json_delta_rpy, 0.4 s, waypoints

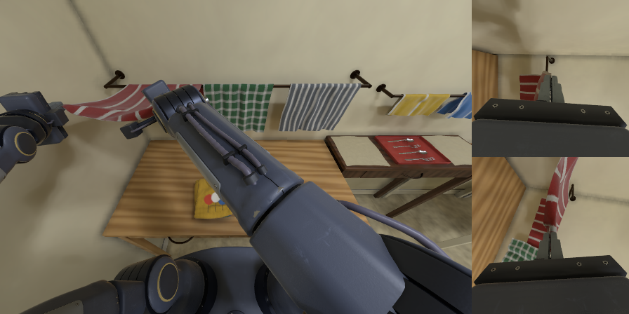R 441 206 1358, 74 52 -42, 20 42 88, 2. L 438 493 1361, 90 38 -21, 24 -2 97, 2. Base. Head 0 49. Camera 49 2 1597, 66 0 -75, 0 -100 0

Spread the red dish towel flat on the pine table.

{"right": {"position": {"x": -30.2, "y": -8.0, "z": 47.6}, "rotation": {"roll": 3.1, "pitch": 4.6, "yaw": 0.3}, "grip": 0.00}, "left": {"position": {"x": -30.5, "y": -6.7, "z": 45.5}, "rotation": {"roll": -2.4, "pitch": 3.1, "yaw": -1.8}, "grip": 0.00}, "base": {"forward": 0.0, "left": 0.1, "turn_left": 0.0}, "head": {"pan": -0.1, "tilt": 0.0}}
